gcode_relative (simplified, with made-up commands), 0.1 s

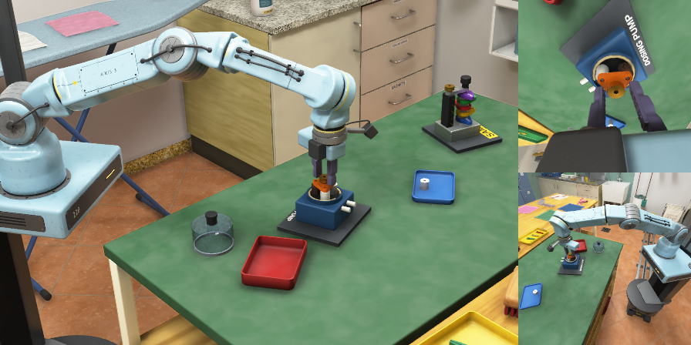R 759 -16 110, 0 0 -100, -79 61 0, 33. Base. Camera 1046 -1432 920, -26 84 -48, 96 27 -5

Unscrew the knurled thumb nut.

G91 G1 X-2.8 Y-1.7 Z-0.2 A0.0 B0.1 C-12.2 S32.7
